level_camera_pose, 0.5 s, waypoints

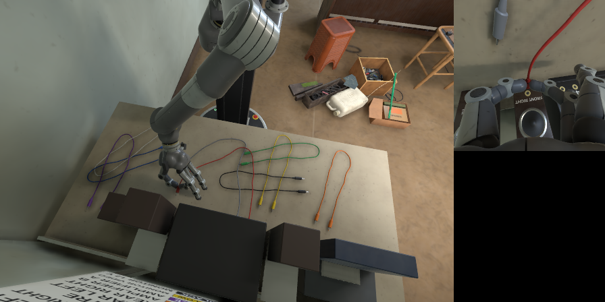R -191 817 233, 5 81 -59, 96 -21 -21, 4, tips 0 -17 158, 30 95 176, 0 10 161, -30 94 176. Base. Camera 863, 0 90 43, 100 0 0
R452704308505581441596479479004t500500500i500500500m500500500r500500500 B500500500

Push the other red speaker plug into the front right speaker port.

R452706306505581441596479479000t500507496i500497501m500488493r500498501
